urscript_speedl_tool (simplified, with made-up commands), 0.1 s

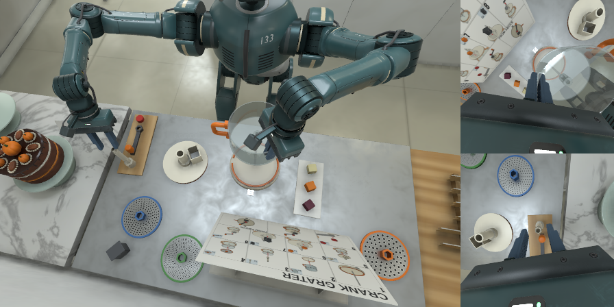R -433 666 323, 1 94 -34, -100 -1 -6, 38. L 59 562 237, -17 98 -7, -36 0 93, 4. Base. Camera 1648, -6 92 39, 100 7 0

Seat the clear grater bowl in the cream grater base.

right: speedl(in_tool([0.000, 0.000, 0.000, 0.00, 0.00, 0.00]), a=5)
right: rq_move(168)
left: speedl(in_tool([-0.008, -0.002, 0.038, 0.00, 0.00, 0.00]), a=5)
left: rq_move(255)
set_base([0.000, 0.000, 0.00])
